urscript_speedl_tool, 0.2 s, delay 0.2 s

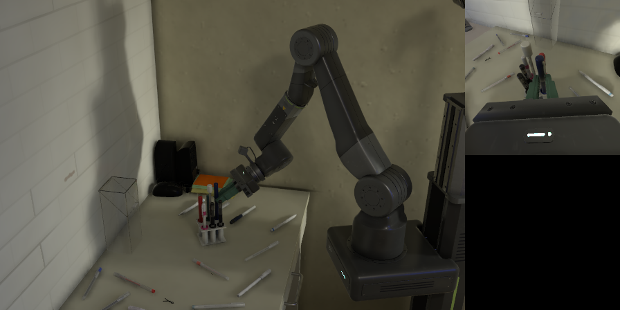R -50 852 1496, -82 51 -26, -30 0 95, 13. Base. Camera 977, 0 43 90, 100 1 0

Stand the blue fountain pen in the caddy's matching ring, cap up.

speedl(in_tool([-0.050, -0.001, 0.031, 0.00, 0.00, 0.00]), a=5)
rq_move(254)
set_base([0.000, 0.000, 0.00])
